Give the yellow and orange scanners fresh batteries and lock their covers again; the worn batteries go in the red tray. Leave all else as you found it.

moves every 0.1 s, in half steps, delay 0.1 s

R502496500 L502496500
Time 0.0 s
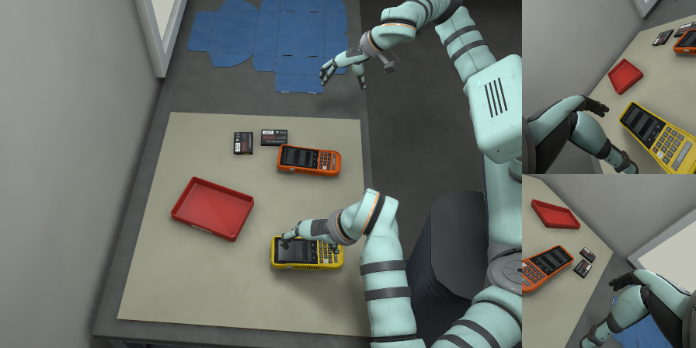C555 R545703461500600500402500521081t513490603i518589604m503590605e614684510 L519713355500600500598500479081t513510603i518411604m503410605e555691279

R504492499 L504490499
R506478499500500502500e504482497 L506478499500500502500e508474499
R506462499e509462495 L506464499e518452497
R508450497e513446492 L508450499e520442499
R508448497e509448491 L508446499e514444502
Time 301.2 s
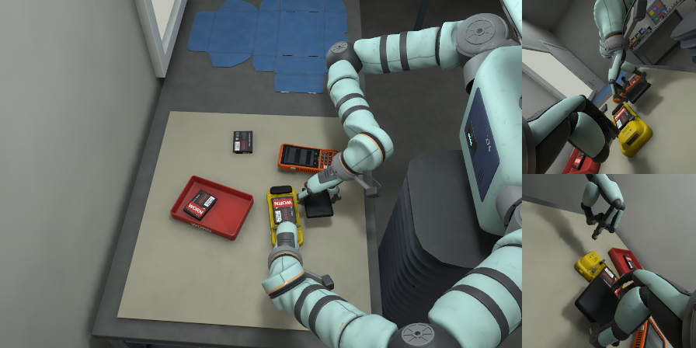C555 R528732392499600500400499492039t513505599i512574600m505538554e546691469 L508724365499592539504539408000t518463567i515461604m505463562e546650284

R524544504
R508532502
R504520502
R504512500t500512499i501489499m500500499
R502504500t500504500i500496500
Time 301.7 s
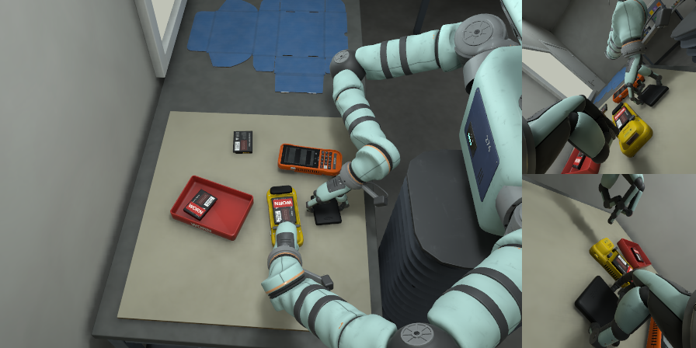C555 R532742393500600500400500493039t513504599i512574600m505538554e549697469 L507725365499592539504538408000t518463567i515461604m505463562e546650284

Rt501499501i500500501m500500501
Rt501498502i500501502m500500501
Rt501498503i500501503
Rt501497504i500502504
Rt501497504i500503504
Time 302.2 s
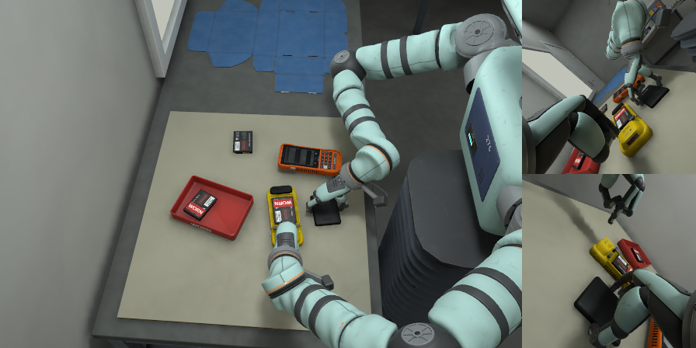C555 R532741393500600500400500493041t512504601i512576602m505538554e549698469 L508725365499592539504539408000t518463567i515461604m505463562e546650284

Rt502496503
R504506502t502494502i500502502
R504500502t503494501
R506488502t502495499i501499498m500499508 L502498506
R502464500t500498494i501492490 L502504528500498502500
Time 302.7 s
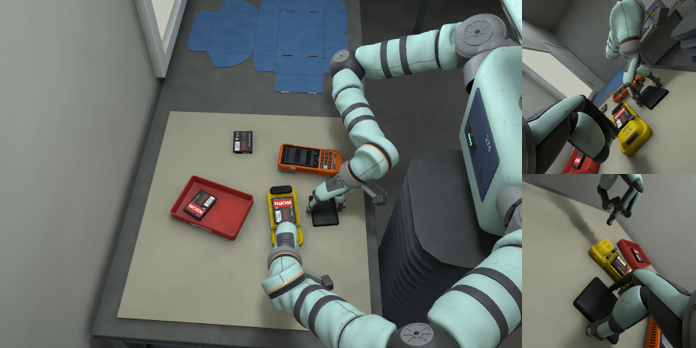C555 R532740393501600500400501493044t514502605i512580606m505538554e549697469 L507725365499592538504538408000t518463567i515461604m505463562e546650284

R492444500496500502500t499501493i501493489 L502512552500496502500
R470456496488500500500t498502494i500499494 L502522560
R448480490480500500500t499504493i500500496m500500501 L500526556502498502500
R438494488476500500500t500504498i500498499 L500522534
R436496486476500500500t500508500i501491498m500500498 L502518510500498502500
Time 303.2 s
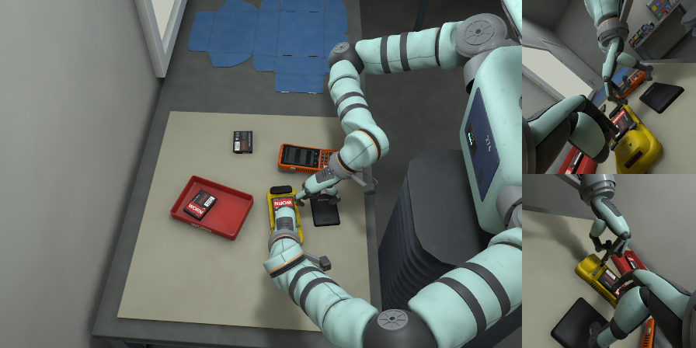C555 R524732391501599490400500493037t513505596i513572595m505537562e548693471 L507731378498592539506539408000t518463567i515461604m505463562e541656290

R436496486476500500500t500501498i499500500m500500501 L502514500
R440498488476500500500t500504499i500497499m500500499 L504514500500500500500
R456504492482500500500t500498497i500504499m500500501 L504512500
R472506496488500500500t500501500i501499499 L502510500
R488504498t500498498i500503500 L502508502
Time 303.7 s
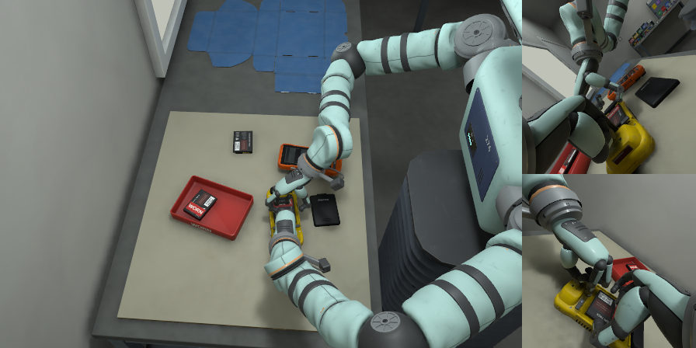C555 R508733387502596472400500492032t513509594i513569594m505537562e550696474 L507735378497592539506539408000t518463567i515461604m505463562e540660291

R498500500 L502506502
L502510502
L502514502i499498501
L502518502
L500522504
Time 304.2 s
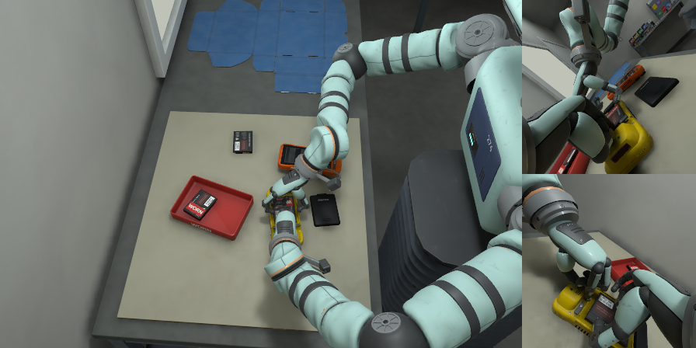C555 R507733386502595470400500493034t513507593i513571594m505537562e550697474 L507735378497592540506540409000t518463567i514460605m505463562e540662291

L500524506
L500526506
L500528506
L498500502500500500500
hold
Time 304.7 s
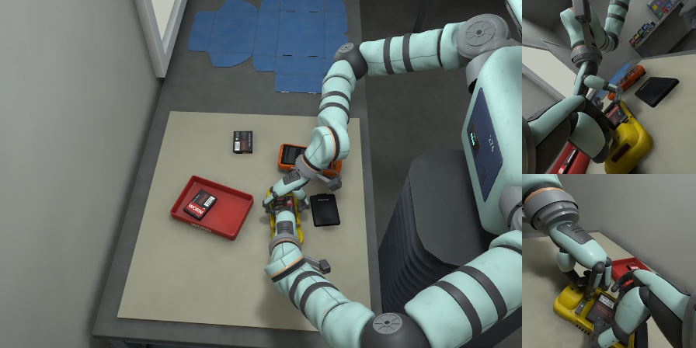C555 R508733386502595470400500493034t513507593i513571594m505537562e550697474 L507735378497591540506540409000t518463567i514459605m505463562e540662291

hold
Li500501500
hold
Li500499500
R502498500 L502498500498500500500
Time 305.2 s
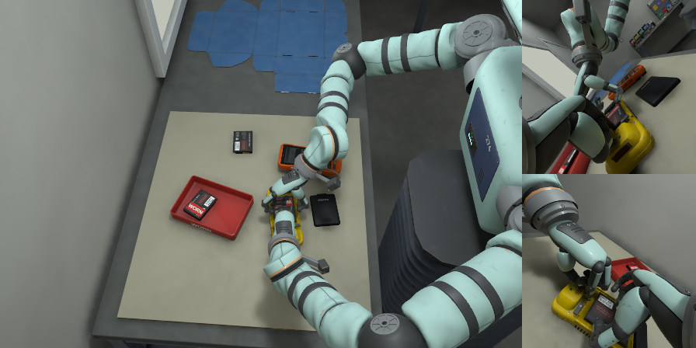C555 R507733387502595470400500493034t513507593i513571594m505537562e550697474 L507735379497591541506541409000t518463567i514460605m505463562e540662291

R500498498 L504494498496498500500
L504494496i500499500
L502498496i500499500
L502502498i500499500
R502498500 L502502500
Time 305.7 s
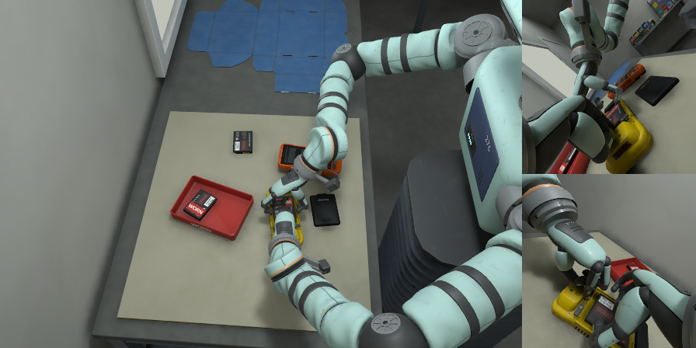C555 R507733386502595470400500493034t513507593i513571594m505537562e550697473 L507735378497592539507539408000t518463567i515461604m505463562e540661291

L502504500
L502506500
L502506500
L502510502
L502514502
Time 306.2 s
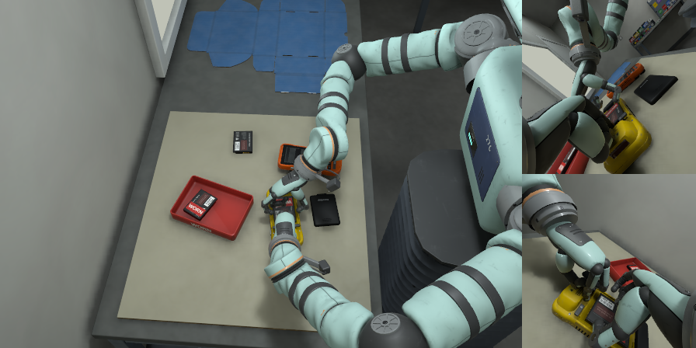C555 R507733386502595470400500493034t513507593i513571594m505537562e550697473 L507736378497592539507539408000t518463567i515461604m505463562e540662291

L502518502i499499500
L502520504
R500498502500498500500 L502522504
hold
R498498502 Lt501500501
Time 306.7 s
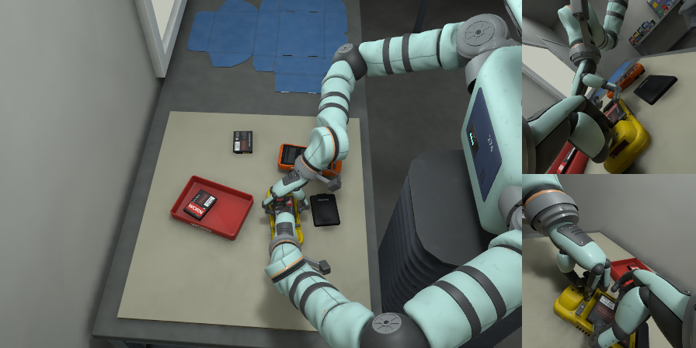C555 R507733386502595470400500492034t513507593i513571594m505537562e550697473 L507736378497592539507539408000t517463567i515461604m505463562e540662291

Li499499500
Lt501501501
hold
Li499498500
hold
R498498502
hold
R498498502
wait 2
R498510502
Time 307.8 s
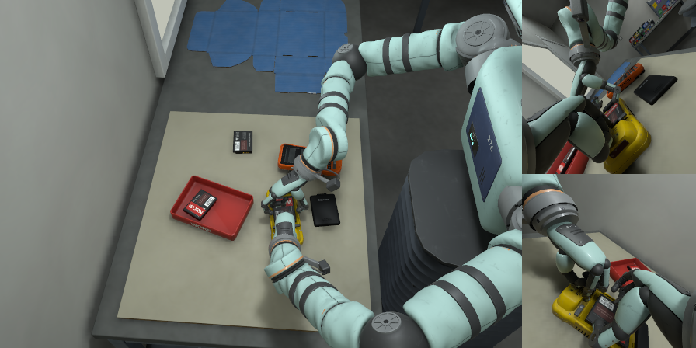C555 R507733386502595470400500492034t513507593i513571594m505537562e550697473 L507736378497592539507539408000t518463567i515461604m505463562e540662291

R498520504498500500500 Lt500501502i499497500
R498518504 Li499497500
R498512502 Li499497500
R500508502 Li499497500
R500504502 Li499496500
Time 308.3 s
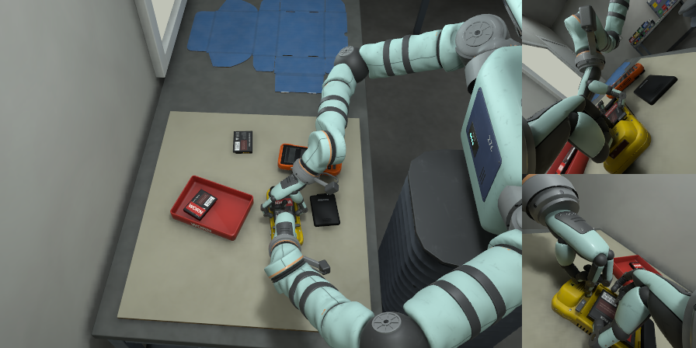C555 R507737386502595469400500492034t513507593i513571594m505537562e551699473 L507736378497592539507539408000t518463567i515461604m505463562e540662291

hold
Rt500503498i500498498 Li499495501
Rt500509498i500492498 Lt501502502i499495501
Rt501512498i501489498 Li499494501
Rt500502500i501493500 Li499494501
R498500502t500505498i501496498m500500499 Li499493501
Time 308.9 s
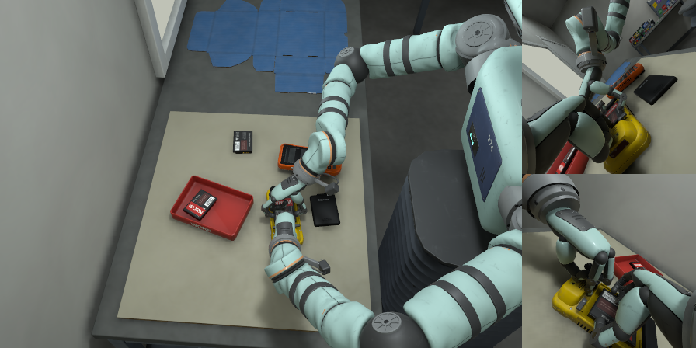C555 R507738386502595469400500492030t513510592i513568593m505537562e552699473 L507736378497592539507539408000t518463567i515460604m505463562e540662291

Rt500506498i501495498m500500498 Li499493501
Rt499507498 Li498492501
Ri500493498m500500498
R498498500t499507498 Li498491501
Rt500508498i501492498
R496498502 Lt500502503i498490502
Rt500509498i501490497m500500499 Li498490502
R498496502t500510498i501490497 Lt500503503
Li498490501
Rt501512497i502488496m500500499 Li498490502
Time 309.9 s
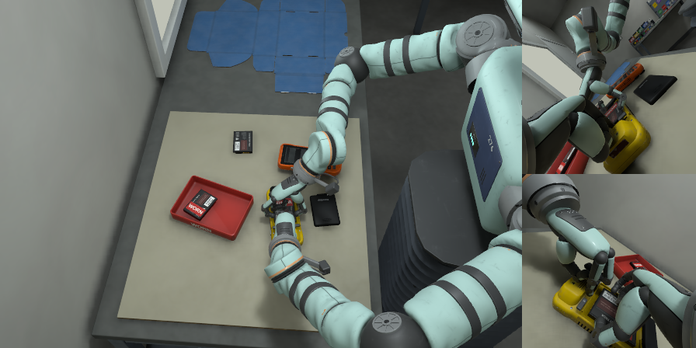C555 R507738386503595469400500492029t513511592i513568592m505537559e552699473 L507736378497592539507539408000t518462567i514459605m505463562e540662291

Li498489502
Li498489502
R498494502t501514497i502486496m500500499 Li498489502
hold
Rt500515496i502485495 Lt501504503i498488502
R498498502t500517495i502483495 Li498488502
Lt501504504i498488502
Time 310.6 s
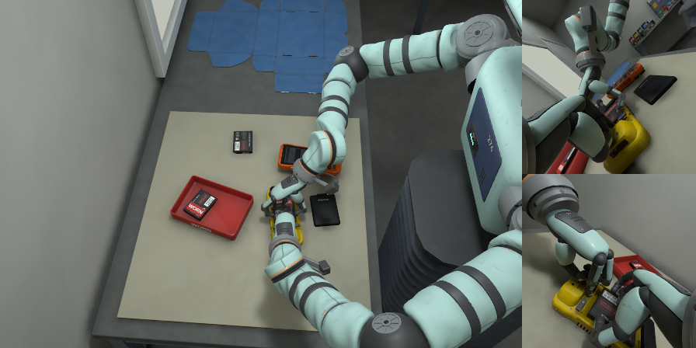C555 R507737386502595469400500492029t514511592i513568592m505537557e552699473 L507736378497592539507539408000t518462567i514459605m505463562e540662291

R498496502t500518494i502482494m500500499 Li498488502
Lt500504504i498488502
Rt500519493i503481493
Li498487502
Rt501520492i504479492 Lt500505504i498487502
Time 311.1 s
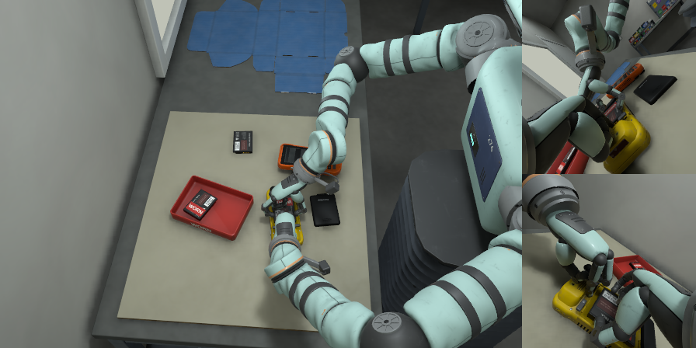C555 R507737386503595469400500491029t514511593i513569592m505537556e551699473 L507736378497592539507539408000t518462567i514459605m505463562e540662291

Li498486502
R498496502
Rt500522491i503477491m500501499
hold
R496496502
R496496502t501523490i504476489m500500499
Li497486502
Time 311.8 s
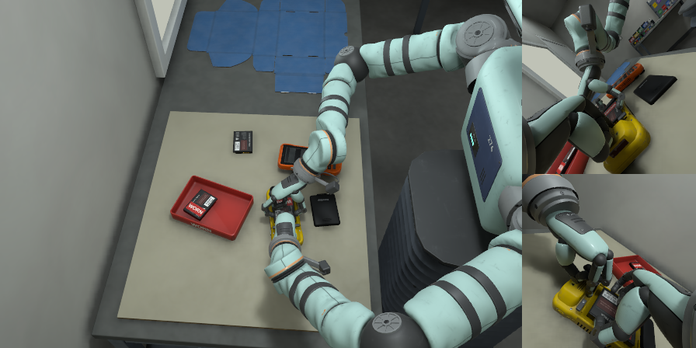C555 R507737386503595469400500491029t514512593i513569592m505538555e551699474 L507736378497592539507539408000t518462567i514458605m505463562e540662291

R496496502t501524489i504475488
R496494502 Lt500506505
Rt501525489i503474488
R496494500t501526488i503473487m500500499
R496492502 L500518504
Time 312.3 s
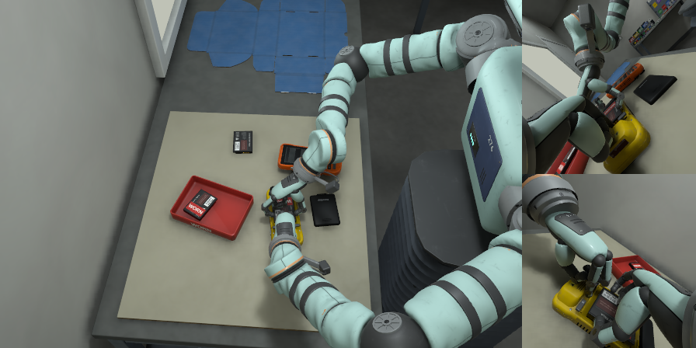C555 R507736386503595469400500491029t514512593i513569592m505537555e551699474 L507736378497592539507539408000t518462567i514458605m505463562e540662291

R496492502t502527487i506472487 L502500504
R500494502 L502478500i498486502
R502490500t500528486i506471486 L504460488i498487502
R506488500 L508454474t499499499i500500499
R506488500t499529485i506470484m500500499 L508462462500500502500t499497496i501507499
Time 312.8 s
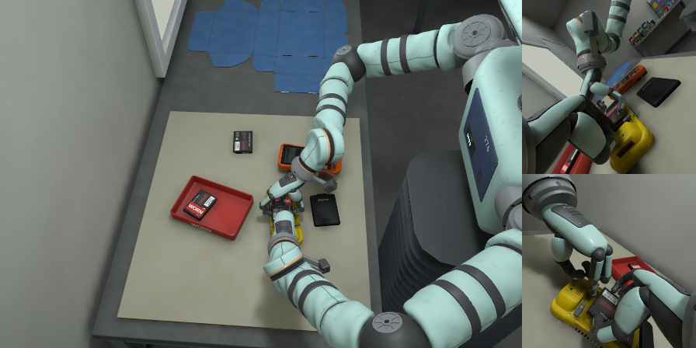C555 R506735387503595469400500492028t516512593i513569592m505537554e551698474 L506732376497592539507539408000t518466572i513449607m505463562e541658290

R504488502 L506470454t500497496i501508498
L506474452i501506498
L504476456
L504486474
hold
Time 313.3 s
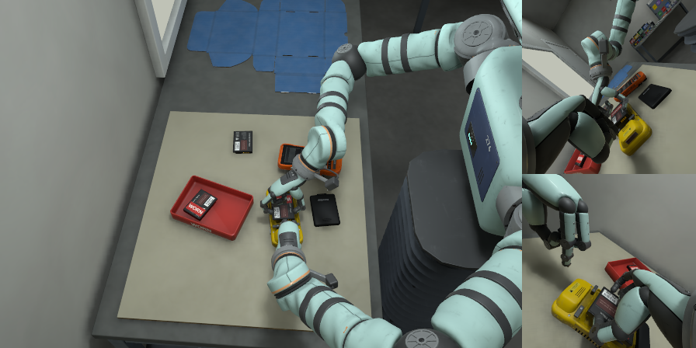C555 R506733387502595469400500492028t516513593i514569593m505537553e551697474 L508724364496592539507539408000t518463568i514460604m505463562e548650282

hold
hold
hold
hold
R504498500
hold
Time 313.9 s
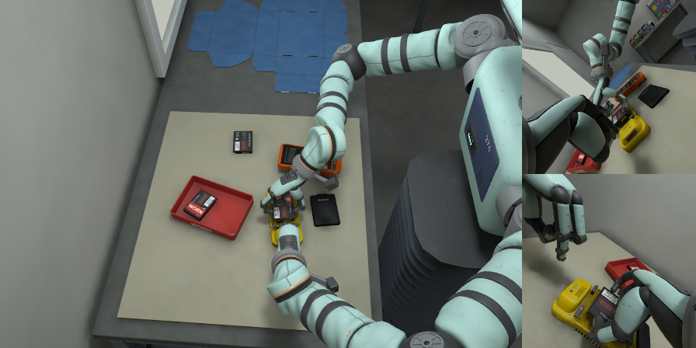C555 R506734386502595469400500492028t516513593i514569593m505537553e551697474 L508724363497592539507539408000t518463568i515460604m505463562e549650281

R504498500
hold
hold
R502482502 L494486458486498498500
R500468502500502502500 L484474416470498496500
R486462502500510502500 L484470402464498496500
